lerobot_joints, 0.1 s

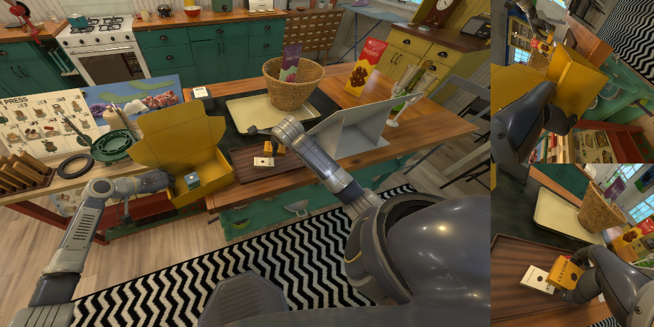R joints 53 47 -69 100 15 -87 50, 548 -282 118, 6 -3 -100, 90 -43 7, 53, tips 15 11 125, 24 78 126, 6 79 125, -10 42 56, -22 42 51. L joints 55 40 -70 76 82 -61 -92, 551 171 23, 43 -12 -90, -8 98 -17, 4, tips 11 -37 121, 21 -56 124, 5 -55 126, -13 -55 122, -29 -56 110. Torso joints 638. Base. Head -17 51. Camera 107 -22 638, 60 -18 -78, -29 -96 0
{"right_j1.pos": 52.7, "right_j2.pos": 47.1, "right_j3.pos": -69.3, "right_j4.pos": 99.9, "right_j5.pos": 14.7, "right_j6.pos": -86.5, "right_j7.pos": 50.5, "right_grip.pos": 55, "right_thumb_x.pos": 15.5, "right_thumb_y.pos": 10.5, "right_thumb_z.pos": 124.7, "right_index_x.pos": 23.7, "right_index_y.pos": 78.5, "right_index_z.pos": 125.7, "right_middle_x.pos": 6.3, "right_middle_y.pos": 78.5, "right_middle_z.pos": 125.2, "right_ring_x.pos": -10.0, "right_ring_y.pos": 41.9, "right_ring_z.pos": 56.0, "right_little_x.pos": -21.7, "right_little_y.pos": 41.5, "right_little_z.pos": 51.1, "left_j1.pos": 55.4, "left_j2.pos": 40.4, "left_j3.pos": -70.0, "left_j4.pos": 76.3, "left_j5.pos": 81.6, "left_j6.pos": -60.8, "left_j7.pos": -92.4, "left_grip.pos": 4, "left_thumb_x.pos": 11.2, "left_thumb_y.pos": -36.8, "left_thumb_z.pos": 121.4, "left_index_x.pos": 20.7, "left_index_y.pos": -55.9, "left_index_z.pos": 123.7, "left_middle_x.pos": 4.5, "left_middle_y.pos": -54.8, "left_middle_z.pos": 126.4, "left_ring_x.pos": -13.3, "left_ring_y.pos": -55.3, "left_ring_z.pos": 121.5, "left_little_x.pos": -28.8, "left_little_y.pos": -55.8, "left_little_z.pos": 109.6, "t1.pos": 637.9, "forward.pos": 0.0, "left.pos": 0.0, "turn_left.pos": 0.0, "pan.pos": -16.8, "tilt.pos": 51.3}

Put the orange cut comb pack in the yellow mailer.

{"right_j1.pos": 47.2, "right_j2.pos": 47.9, "right_j3.pos": -70.2, "right_j4.pos": 100.2, "right_j5.pos": 16.0, "right_j6.pos": -85.8, "right_j7.pos": 50.1, "right_grip.pos": 40, "right_thumb_x.pos": 16.2, "right_thumb_y.pos": 28.3, "right_thumb_z.pos": 122.8, "right_index_x.pos": 22.9, "right_index_y.pos": 69.2, "right_index_z.pos": 124.7, "right_middle_x.pos": 6.1, "right_middle_y.pos": 69.2, "right_middle_z.pos": 123.3, "right_ring_x.pos": -10.0, "right_ring_y.pos": 42.1, "right_ring_z.pos": 55.6, "right_little_x.pos": -20.9, "right_little_y.pos": 40.7, "right_little_z.pos": 51.7, "left_j1.pos": 55.6, "left_j2.pos": 40.3, "left_j3.pos": -69.9, "left_j4.pos": 76.3, "left_j5.pos": 81.7, "left_j6.pos": -60.8, "left_j7.pos": -92.5, "left_grip.pos": 0, "left_thumb_x.pos": 12.7, "left_thumb_y.pos": -57.9, "left_thumb_z.pos": 112.3, "left_index_x.pos": 20.4, "left_index_y.pos": -43.7, "left_index_z.pos": 118.4, "left_middle_x.pos": 4.9, "left_middle_y.pos": -47.7, "left_middle_z.pos": 123.2, "left_ring_x.pos": -13.0, "left_ring_y.pos": -53.7, "left_ring_z.pos": 120.8, "left_little_x.pos": -28.1, "left_little_y.pos": -53.1, "left_little_z.pos": 108.7, "t1.pos": 637.8, "forward.pos": 0.0, "left.pos": 0.2, "turn_left.pos": 0.0, "pan.pos": -16.8, "tilt.pos": 51.3}
